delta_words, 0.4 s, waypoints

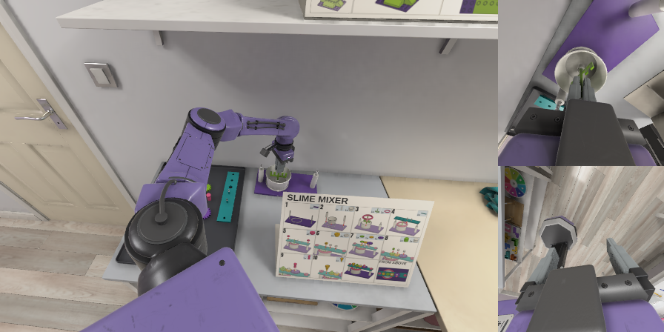R 452 407 -242, 0 100 0, 53 0 -85, 94. L 127 664 621, -1 100 0, 38 0 -93, 7. Base. Head 58 46. Camera 771, 0 72 69, 100 0 0

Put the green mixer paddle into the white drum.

R left 1 L down 14 tipaway 0 close 7 B500500500 E499500
